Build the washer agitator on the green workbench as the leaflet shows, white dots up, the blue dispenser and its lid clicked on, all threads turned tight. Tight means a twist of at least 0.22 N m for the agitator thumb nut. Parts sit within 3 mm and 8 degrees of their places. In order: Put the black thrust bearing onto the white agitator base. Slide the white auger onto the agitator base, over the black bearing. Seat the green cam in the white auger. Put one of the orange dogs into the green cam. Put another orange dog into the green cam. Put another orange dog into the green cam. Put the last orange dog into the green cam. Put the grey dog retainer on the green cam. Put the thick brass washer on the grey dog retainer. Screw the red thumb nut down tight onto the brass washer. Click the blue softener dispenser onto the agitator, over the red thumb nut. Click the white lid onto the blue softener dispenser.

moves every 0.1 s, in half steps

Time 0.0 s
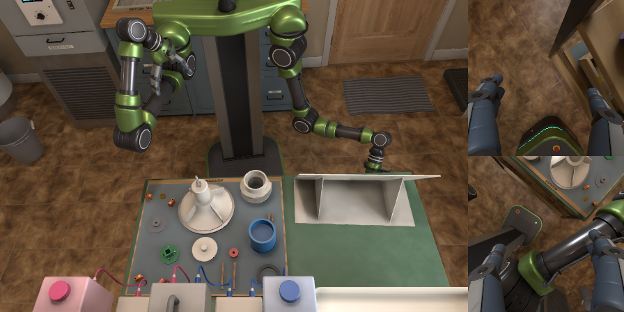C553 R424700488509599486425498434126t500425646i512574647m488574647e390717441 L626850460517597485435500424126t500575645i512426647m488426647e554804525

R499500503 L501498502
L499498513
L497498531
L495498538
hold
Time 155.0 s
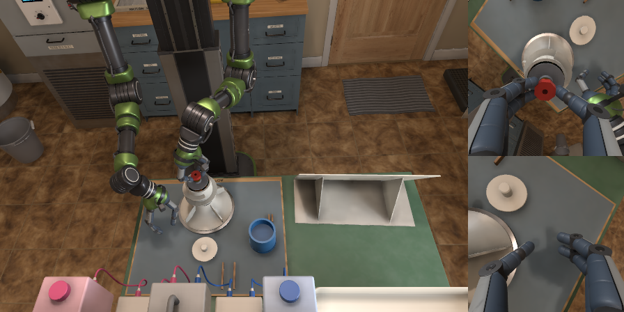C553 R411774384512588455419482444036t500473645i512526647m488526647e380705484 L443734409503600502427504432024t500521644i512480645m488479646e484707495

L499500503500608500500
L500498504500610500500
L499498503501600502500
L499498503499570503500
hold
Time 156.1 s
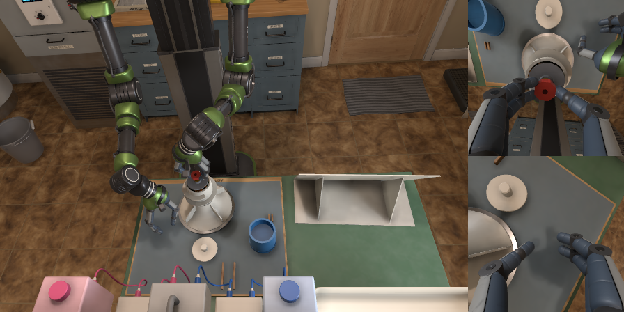C553 R411774384512588455419482444036t500473645i512526647m488526647e380705484 L443734409503600500400503506024t500521644i512480645m488479646e482705487

L501502502t500499500i500501500m500501500
L501504502500480500500t500501500i500498500m500498500
L501502502501446502500t500503500i500497500m500497500
L503502501499414503500t500504500i500496500m500496500
L503502501499396503500t500509500i500491500m500492500
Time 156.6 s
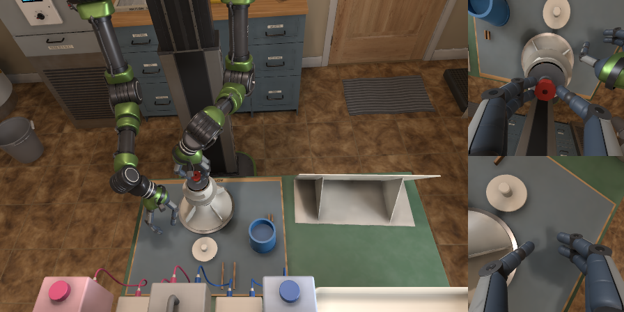C553 R410774383512588455419482444036t500473645i512526647m488526647e380705484 L443735409503600501401503483031t500524645i512477646m488476646e483706490

L503504501497388503500t500508500i500491500m500492500
L501504502498386505500t500506501i500493501
L501504502498406505500t500503501m500497501
L500502500497440503500m500498501
Lt500501500
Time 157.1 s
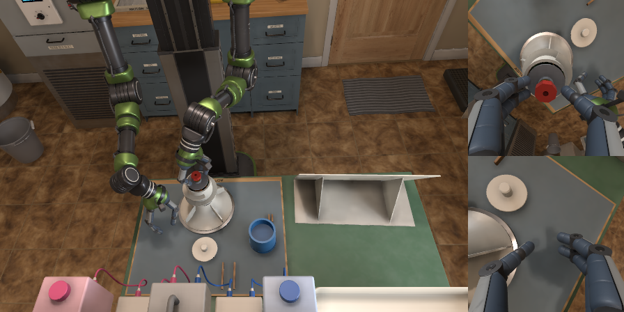C553 R411774384512588455419482444036t500473645i512526647m488526647e380705484 L443736409500600501434501424048t500533646i512468647m488468647e485707498

hold
hold
L499498503
L500498504
L508498514
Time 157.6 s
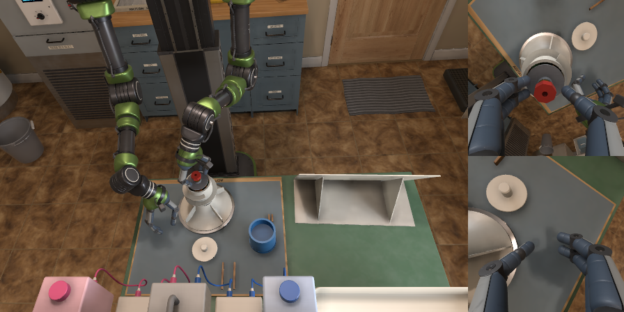C553 R411774384512588455419482444036t500473645i512526647m488526647e380705484 L443736409500600500438500422049t500533646i512468647m488468647e485707498

L512498525
L505500541
L495500549
L498498555
L511500556500498500500
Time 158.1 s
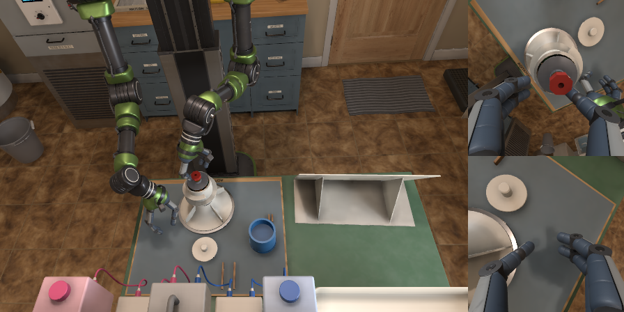C553 R410774383512588455419483444036t500473645i512526647m488526647e380705484 L443736416500600500438500422054t500538646i512468647m488468647e487708504

L531500548t500495500
L547500533t500493499
L559500507t500491499
L561500481499498498500t500491499
L545500457
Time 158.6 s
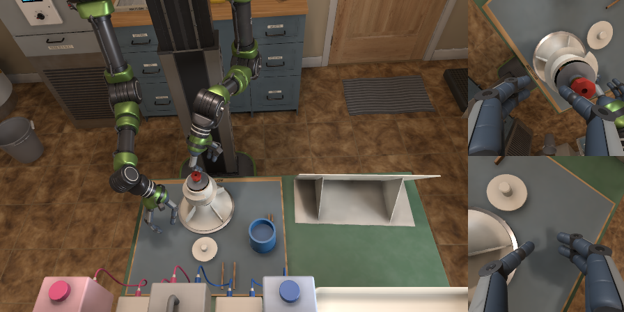C553 R410773384512588455419482444036t500473645i512526647m488526647e380705483 L451736420500600500437500422043t500528645i512468647m488468647e490707511

L523502444
L494502445t500504501
L469500454t500507501
L451500474t500509502
L443498496t500510502
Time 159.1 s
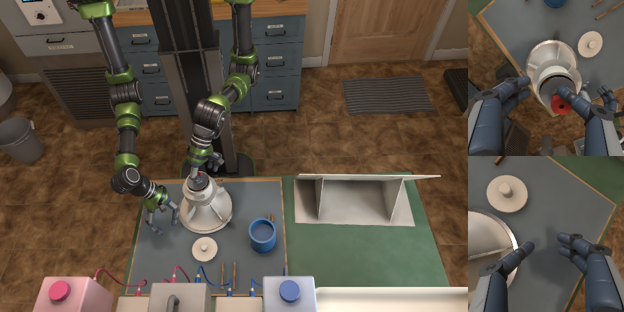C553 R411774383512588455419482444036t500473645i512526647m488526647e380705483 L451736411500600500439500421041t500526644i512468647m488468647e487708503

L443498524t500511502
L453500546t500508501
L477500558t500502500
L505498556t500498499
L531500546t500496499
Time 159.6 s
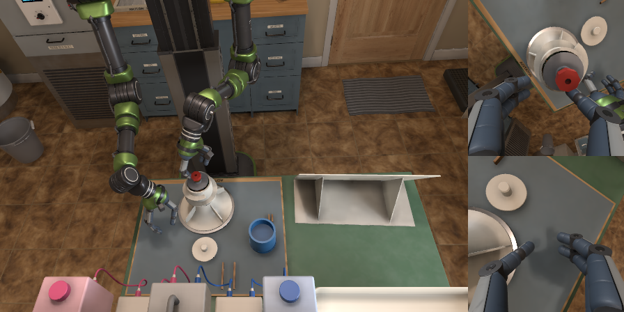C553 R410774384512588455419483445036t500473645i512526647m488526647e380705484 L444736419500600500438500422056t500541646i512468647m488468647e488708507

L547500527t500495499
L555500504t500492499
L559500479t500491499
L548502458t500493499
L526502440
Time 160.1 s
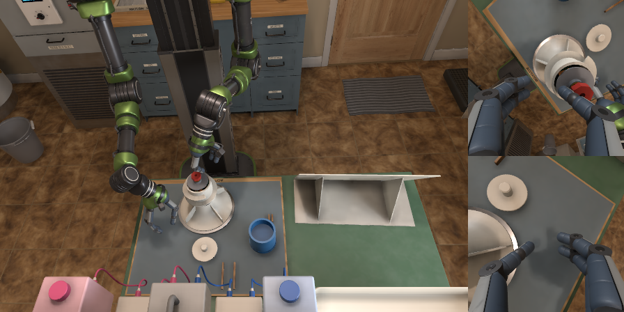C553 R411773384512588455419482444036t500473645i512526647m488526647e380705483 L453736419500600500437499422042t500527644i512468647m488468647e490707511

L497502441t500504501
L470500451t500507502
L451500474t500509502
L441498497t500509502
L443498524t500509502
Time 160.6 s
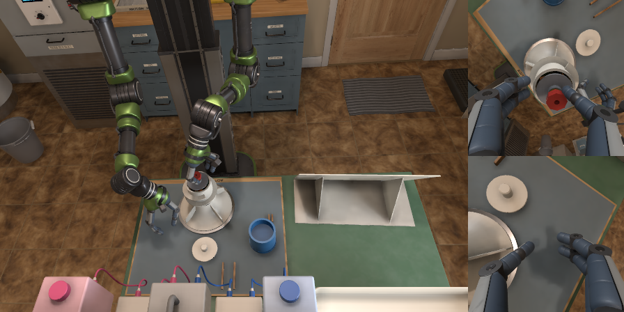C553 R411774383512588455419482444036t500473645i512526647m488526647e380705483 L448736410500600500439500421052t500536646i512468647m488468647e487707502

L453500546t500504501
L480498555
L505498556t500497500
L530500544t500495499
L547500527t500494499
